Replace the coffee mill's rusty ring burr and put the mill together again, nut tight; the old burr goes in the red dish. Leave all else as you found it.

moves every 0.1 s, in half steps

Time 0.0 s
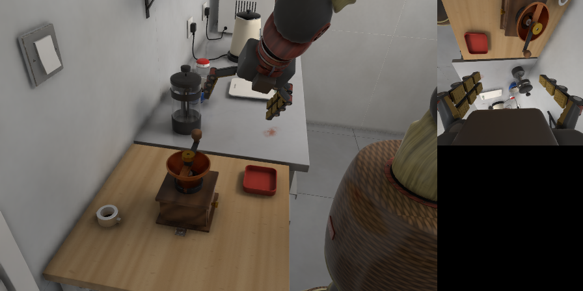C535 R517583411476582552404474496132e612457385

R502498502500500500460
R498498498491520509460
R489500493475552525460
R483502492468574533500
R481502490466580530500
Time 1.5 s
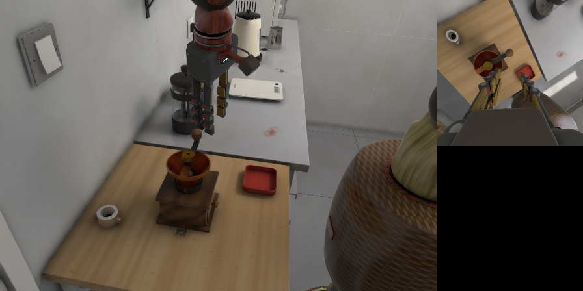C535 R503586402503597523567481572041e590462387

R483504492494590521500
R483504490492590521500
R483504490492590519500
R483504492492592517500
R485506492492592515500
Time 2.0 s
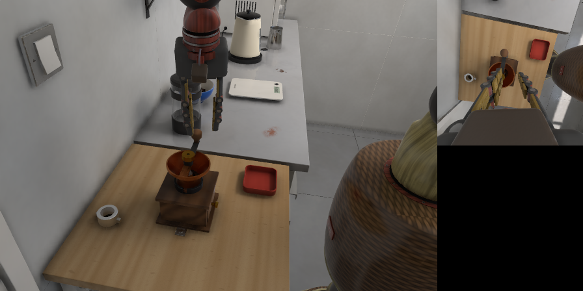C535 R497588399502599514600499495040e586464388

R485506490492592515500
R485508490492594513500
R485508492491594511500
R485510494491592507500
R489512495491592505500
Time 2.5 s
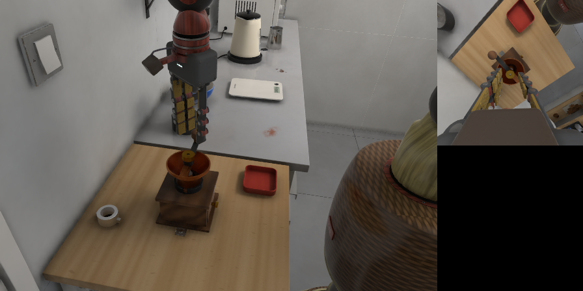C535 R493592397501600505559503419040e581466389

R491516493491586505500
R492516495493574505500
R498512498496550502500
R502504500498522502500
R502498502
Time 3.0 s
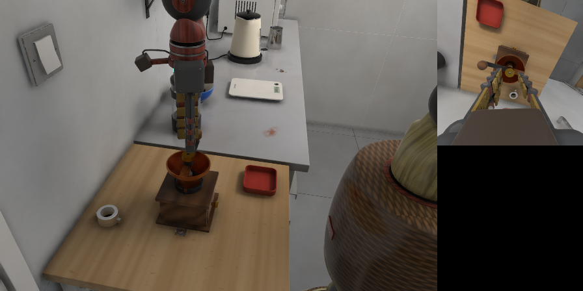C535 R491595396500600500515500401040e579468390

hold
hold
hold
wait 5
R504496502
R506494505
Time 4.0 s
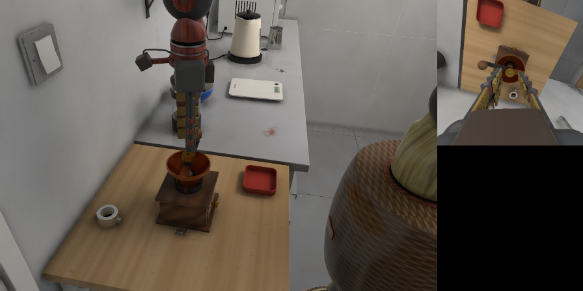C535 R491595396500600500516500401040e579467390

hold
hold
hold
R498514500500500498500
R496532502
R498538502
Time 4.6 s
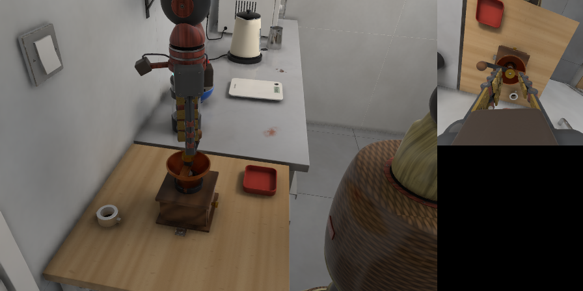C535 R491598396501600500516500401040e576469390

R502532502
R506522503
R506514503
R502506502
hold
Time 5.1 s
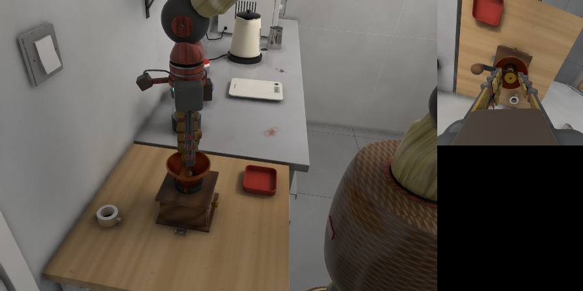C535 R491605396501600500516500401040e573471390

hold
hold
R504496500500500500476
hold
hold
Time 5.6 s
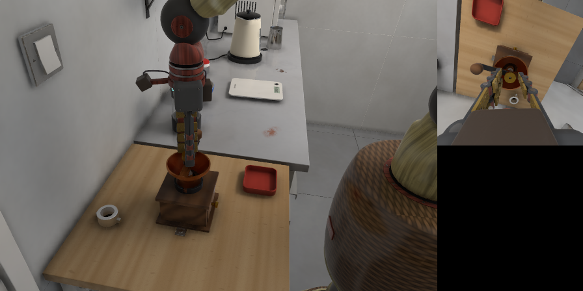C535 R491605396501600500516500401038e573471390

hold
hold
hold
hold
hold
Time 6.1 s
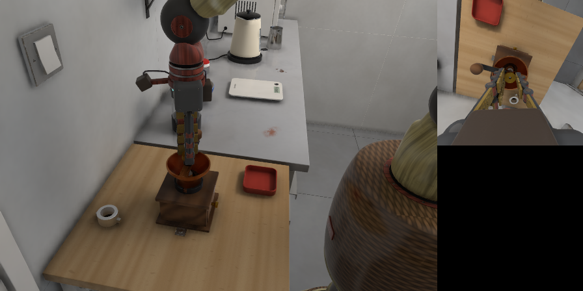C535 R491605396501600500516500401026e573471390

hold
hold
R502498502500490500500
R502498502498450500500
R502498502498406500500
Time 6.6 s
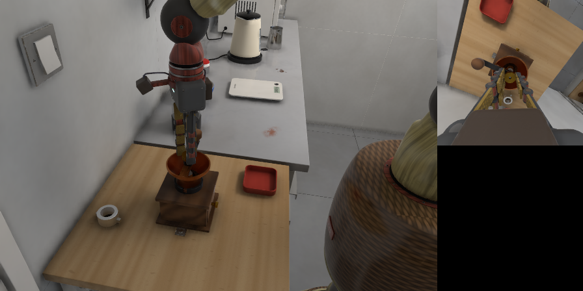C535 R491605396501600500540500409026e573471390

R502498502498386500500
R502498502498382500500
R502498502498380500500
R502498502498380500500
R502498502498382500500
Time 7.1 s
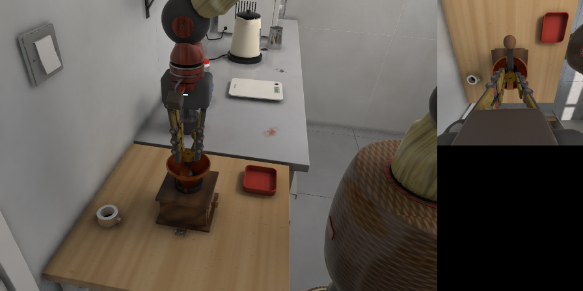C535 R490605396500600501600500497026e573471390

R502498502498382500500
R504498502498380498500
R504496502498380498500
R504496500498382500500
R504496500498382500500
